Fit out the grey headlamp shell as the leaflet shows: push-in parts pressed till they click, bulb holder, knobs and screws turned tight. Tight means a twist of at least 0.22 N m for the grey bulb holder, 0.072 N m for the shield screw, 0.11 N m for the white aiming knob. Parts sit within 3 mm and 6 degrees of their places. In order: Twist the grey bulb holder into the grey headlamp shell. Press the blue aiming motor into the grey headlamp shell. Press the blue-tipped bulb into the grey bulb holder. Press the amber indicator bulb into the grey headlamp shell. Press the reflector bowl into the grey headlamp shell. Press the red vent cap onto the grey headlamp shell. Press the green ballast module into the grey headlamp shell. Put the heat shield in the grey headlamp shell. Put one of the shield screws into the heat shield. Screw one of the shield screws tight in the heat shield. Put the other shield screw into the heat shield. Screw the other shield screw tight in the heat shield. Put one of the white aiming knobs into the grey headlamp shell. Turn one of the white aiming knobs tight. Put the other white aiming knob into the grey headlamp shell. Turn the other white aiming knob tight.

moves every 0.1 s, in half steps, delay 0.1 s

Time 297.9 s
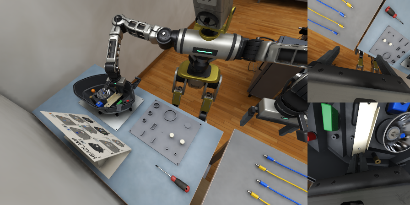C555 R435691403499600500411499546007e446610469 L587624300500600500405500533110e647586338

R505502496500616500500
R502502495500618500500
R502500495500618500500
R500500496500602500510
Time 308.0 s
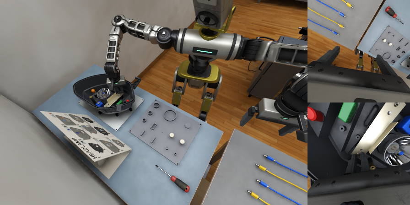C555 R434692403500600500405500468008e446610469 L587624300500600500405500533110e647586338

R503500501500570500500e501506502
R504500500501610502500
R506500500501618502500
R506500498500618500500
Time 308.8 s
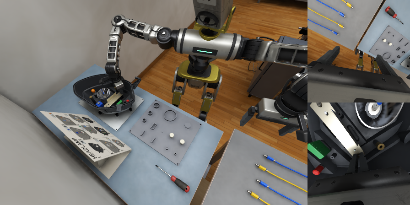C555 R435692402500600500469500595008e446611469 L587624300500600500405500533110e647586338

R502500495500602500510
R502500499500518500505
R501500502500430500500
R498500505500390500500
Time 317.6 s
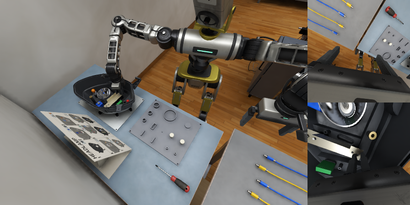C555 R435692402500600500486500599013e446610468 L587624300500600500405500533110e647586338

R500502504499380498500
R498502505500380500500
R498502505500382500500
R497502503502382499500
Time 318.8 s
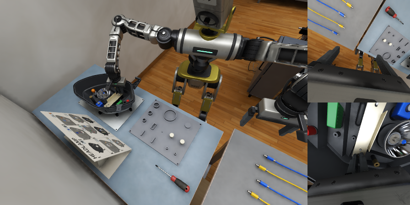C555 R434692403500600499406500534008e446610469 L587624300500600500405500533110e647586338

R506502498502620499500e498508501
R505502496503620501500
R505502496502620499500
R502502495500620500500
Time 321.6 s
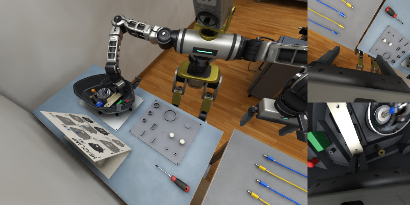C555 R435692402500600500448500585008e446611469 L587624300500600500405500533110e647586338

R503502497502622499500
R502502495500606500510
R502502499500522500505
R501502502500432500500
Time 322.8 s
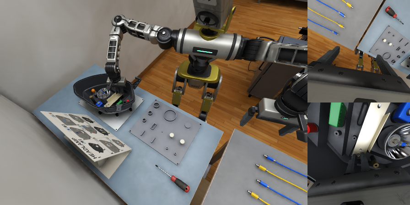C555 R434692403500600499401499485013e446610469 L587624300499600500405499533110e647586338

R498502501502482499500
R501502502500570500500
R503502501500610500500e501504502
R504502500500620500500
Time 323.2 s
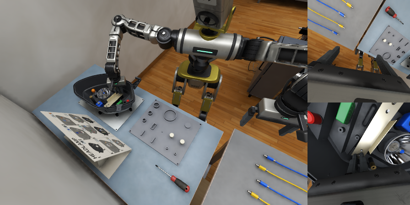C555 R434692403500600500401500512008e446610469 L587624300500600500405500533110e647586338

R504502499501622502500
R504502499502622499500
R503502497500620500500
R502502495501620502500e497510499
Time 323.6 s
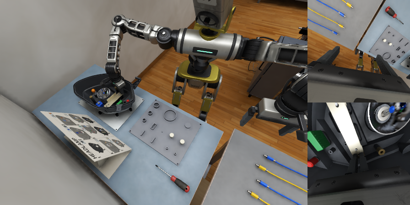C555 R435692403500600500448500585008e446610469 L587624300500600500405500533110e647586338

R501502493501620502500
R500502494500604500510
R497502499500520500505
R497502499500432500500
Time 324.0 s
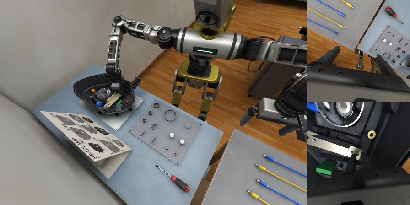C555 R435692402500600500503500600013e446611468 L587624300500600500405500533110e647586338

R499502503499390498500
R500502504499382498500
R498502505500382500500
R498502505500380500500e502504506
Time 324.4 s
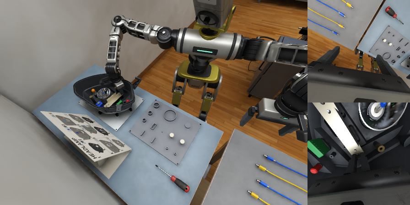C555 R435692402499600500427500568013e446610469 L587624300500600500405500533110e647586338

R497502503501382497500
R495502504502382499500
R494502502500382500500
R495502498499398498487
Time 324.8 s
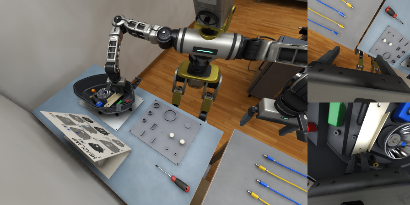C555 R434692403499600500401499485013e446610469 L587624300500600500405500533110e647586338

R498502501500482500500
R503502501501570502500
R504502500500610500500
R506502498500620500500e500506500
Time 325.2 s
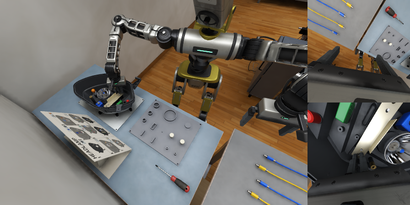C555 R434692403500600500401500512008e446610469 L587624300500600500405500533110e647586338

R506502498500622500500
R505502496500620500500
R502502495500620500500
R502502495501620502500
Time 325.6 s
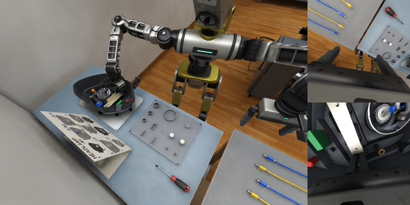C555 R435692403500600500448500585008e446610469 L587624300499600500405499533110e647586338

R500502494501620502500
R500502494500612500510e497512499
R497502497500572500504
hold
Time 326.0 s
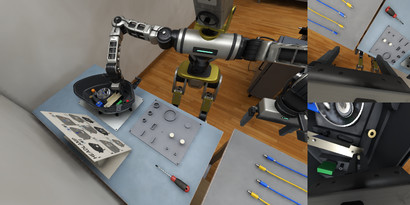C555 R436692402500600500519500598012e446612469 L587623300499600500405500533110e647586338

hold
R499502498
hold
R499502498500500500500
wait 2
R498502501500456500500
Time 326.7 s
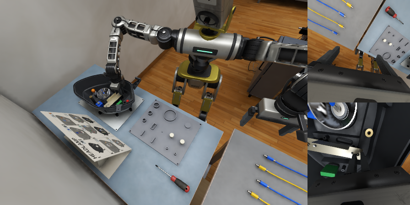C555 R435692402500600500521500598012e445612468 L587624300500600500405500533110e647586338

R499502503500410500500
R501502504499394498500
R501502504499402498488
R501502502500438500500
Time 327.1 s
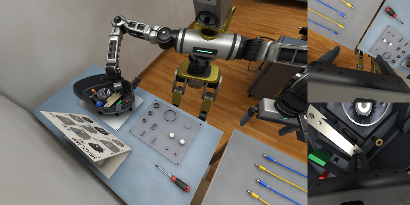C555 R435692402500600500453500588008e446611469 L587624300500600500405500533110e647586338

R501502502
hold
R503502501502506499500
R502502499502534499500
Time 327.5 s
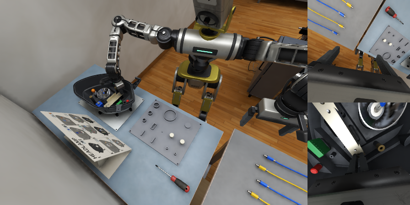C555 R435692402499600500446499584008e446611469 L587624300500600500405500533110e647586338

R504502499500564500500
R501502497500578500500
R501502497500578500500
R499502496500564500500
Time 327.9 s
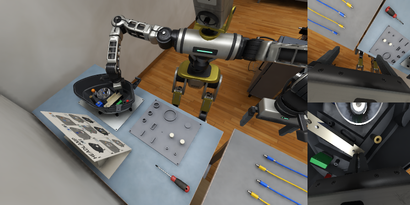C555 R436692402500600500494500600008e445611468 L587624300500600500405500533110e647586338

R497502499500546500500
R497502499500532500500
R497502499501522502500
R496502501501512502500
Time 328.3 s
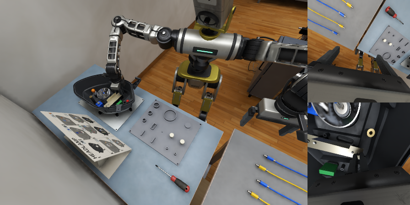C555 R436692401500600500519500598008e445611468 L587624300500600500405500533110e647586338

R496502501
hold
hold
R500500500500500500500
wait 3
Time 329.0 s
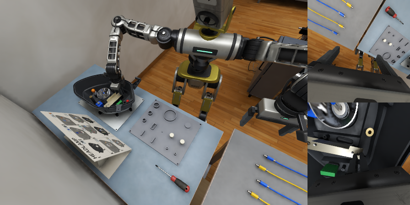C555 R436692401500600500520500598008e445611468 L587624300500600500405500533110e647586338

R500500500500500500510
R500500500500500500505
hold
hold
hold
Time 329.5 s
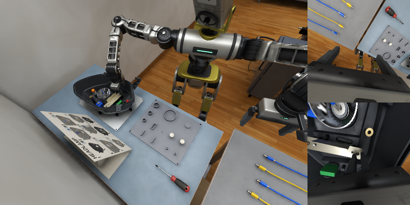C555 R436692401500600500520500598013e445611468 L587624300500600500405500533110e647586338

hold
R497502503500452500500
R497504508500402500500
R499504509502384499500
R499504509502382499500
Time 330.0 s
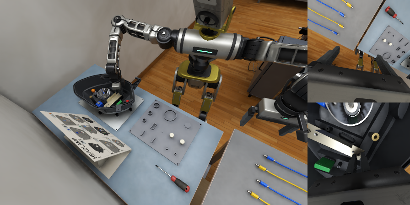C555 R435692402500600500474500596013e446610468 L587624300500600500405500533110e647586338

R497504510501382497500
R497506510502382499500e502502506
R494506507500382500500
R496506506502382499500
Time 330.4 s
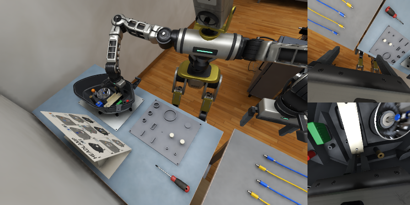C555 R434692403499600499408500540013e446610469 L588624300500600500405499533110e647586338

R491506506502382499500
R492506501502390499487
R494506502500432500500
R497506499500476500500
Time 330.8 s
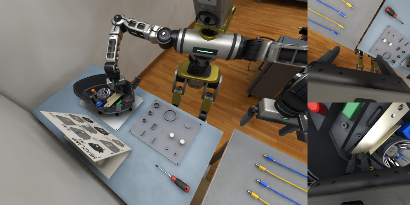C555 R433692404500600500408500460008e446609469 L588624300499600500405499533110e647586338

hold
R500506500500508500500
R502506499500546500500
R504506500500586500500
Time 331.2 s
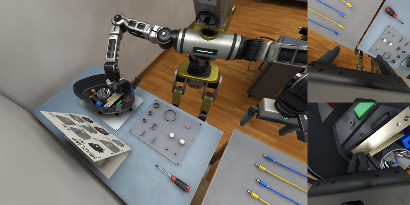C555 R433692404500600499408500462008e446609469 L588624300499600500405499533110e647586338

R506506500502606499500e499508503
R506506498502610499500
R504506499501610502500
R504506499501612502500
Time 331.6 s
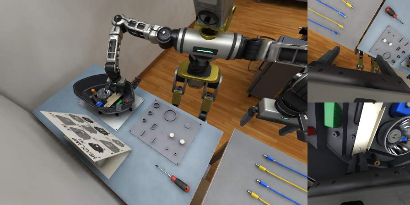C555 R435692403500600500407500536008e446609469 L588624300500600500405500533110e647586338

R503506497500612500500
R501506493500610500500
R500506494502610499500
R497506493500606500500
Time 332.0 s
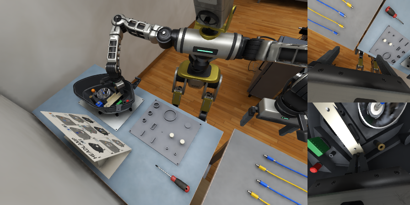C555 R436692403500600500462500593008e446609468 L588624300499600500405499533110e647586338

R496506495501582502500e498510494
R495506498501554502500
R495506498500534500500
R496506500502522499500
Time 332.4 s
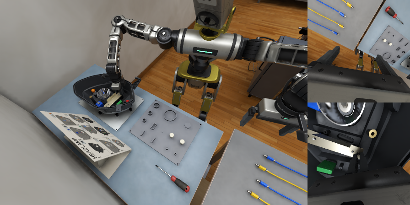C555 R436692401500600500514500599008e445611468 L588624300499600500405499533110e647586338

R496506500501512502500
R496506500501506502500
hold
hold
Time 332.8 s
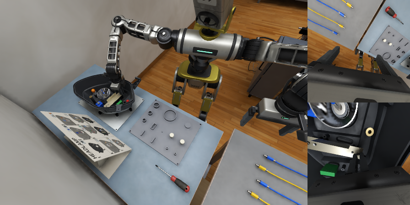C555 R436692401500600500520500598008e445611468 L588624300499600500405499533110e647586338

R498502501500500500500
hold
hold
hold
R500500500500500500500
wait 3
R500500500500500500510
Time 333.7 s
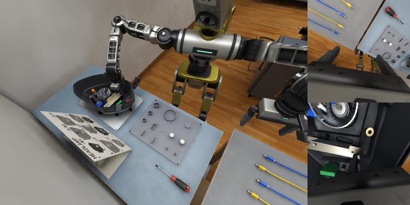C555 R436692401500600500520500598008e445611468 L587624300500600500405500533110e647586338

R500500500500500500505
hold
hold
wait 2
R496504501500454500500
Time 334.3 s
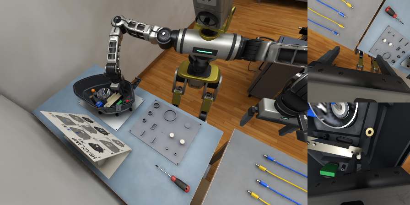C555 R436692401500600500520500598013e445611468 L587624300500600500405500533110e647586338

R493506505500406500500
R494506507500388500500
R498506505500386500500
R499506509502384499500
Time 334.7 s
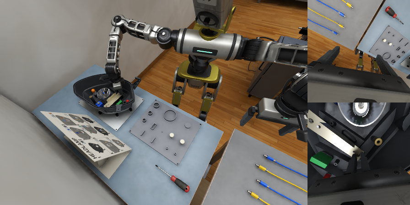C555 R434692402499600499455500589013e446610468 L587624300500600500405500533110e647586338

R497506510502384499500
R495506509502384499500e501504502
R494506507502384499500e500506500
R493506505502384499500e499502498
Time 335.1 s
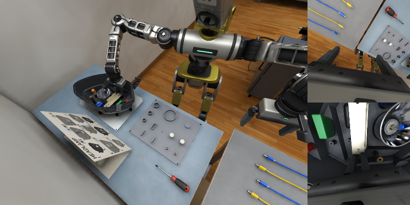C555 R434692403500600500403500523013e446610468 L588624300499600500405499533110e647586338

R493506505502394499487e499502498
R496506501500434500500
R498506501500476500500
R496508500
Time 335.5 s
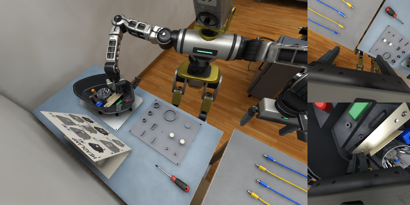C555 R433692403500600500408500462008e446610469 L588624300499600500405499533110e647587338

R497508499500508500500
R498508501501546502500
R500508500501586502500
R502508499500602500500
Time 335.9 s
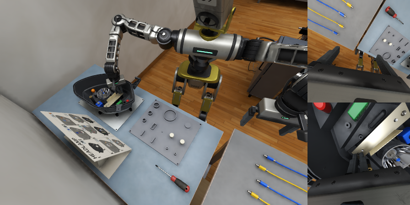C555 R434692403500600500402500483008e446609469 L588624300499600500405499533110e647586338

R502508499500606500500
R501508497501608502500
R501508497503608501500
R501508497502608499500e497510497
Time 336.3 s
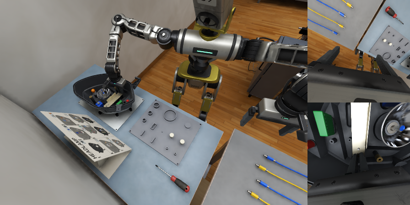C555 R434692403500600500418500557008e446609468 L588624300499600500405499533110e647587338

R500508496500608500500
R500508496501608502500
R500508496501602502500
R500508496500578500500
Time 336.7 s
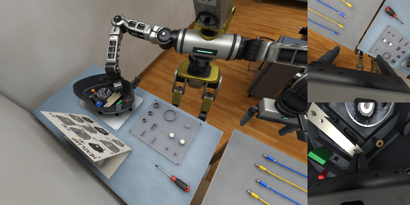C555 R435692402500600500483500599008e445610468 L588624300499600500405499533110e647586338

R499508496500552500500
R499508496500534500500
R499508498499522498500
R499508498499512498500
